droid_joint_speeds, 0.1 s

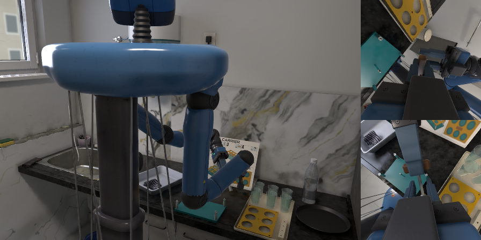R joints 20 -10 119 36 -90 -59, 450 -214 195, 45 45 -77, 71 -71 0, 30. L joints -29 43 45 48 -101 -13, 478 -185 224, -54 -53 -65, -46 -46 76, 17. Torso joints 817. Base. Camera -802 -589 810, 86 45 -23, 47 -88 2

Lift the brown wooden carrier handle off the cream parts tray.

[0.00, 0.00, 0.00, 0.00, 0.00, 0.00, 0.58, 0.00, 0.00, 0.00, 0.00, 0.00, 0.00, 1.00, 0.000, 0.000, 0.000, 0.00]
